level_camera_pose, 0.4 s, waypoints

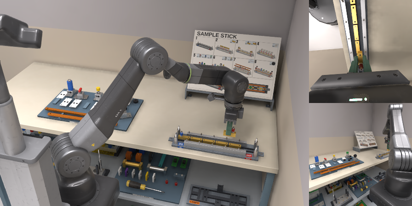R 299 842 1095, -1 100 0, 27 0 96, 13. Base. Camera 933, -1 54 84, 100 1 0
R575711524499600500527500596013 B500500500

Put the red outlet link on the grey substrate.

R593717516500600500527500596000
